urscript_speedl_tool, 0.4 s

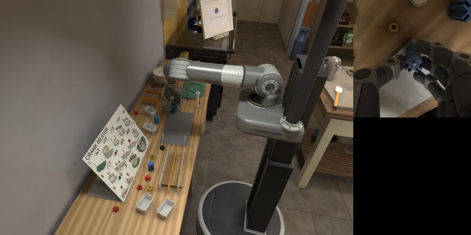R -16 980 1394, 3 100 3, 82 -4 57, 19, tips 0 -21 175, 30 13 176, 0 22 178, -30 14 176. Base. Camera 1036, 1 61 79, 100 -1 0

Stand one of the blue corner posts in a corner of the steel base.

speedl(in_tool([0.000, 0.001, 0.001, 0.00, 0.00, 0.00]), a=5)
rq_move(203)
set_thumb([0.000, -0.027, 0.002])
set_index([0.000, 0.021, 0.001])
set_middle([0.000, 0.033, 0.004])
set_ring([0.000, 0.022, 0.002])
set_base([0.000, 0.000, 0.000])
